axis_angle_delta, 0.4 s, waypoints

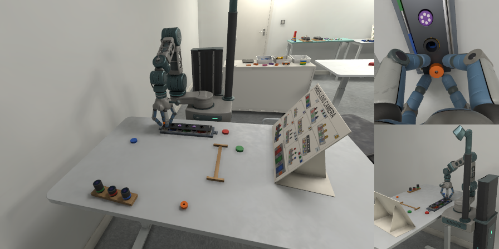R 329 -177 52, 0 0 -100, 57 -82 0, 36, tips 0 -28 157, 27 0 157, 0 28 157, -27 0 157. Base. Camera 1165 189 568, -82 -23 -52, -23 97 -7

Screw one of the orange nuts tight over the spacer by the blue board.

position: 0.0 0.0 -0.1; rotation: 0.01 -0.01 -1.00 2.6; gripper: 2.7; thumb: 0.0 0.5 0.0; index: -0.4 0.0 0.0; middle: 0.0 -0.5 0.0; ring: 0.5 0.0 0.0
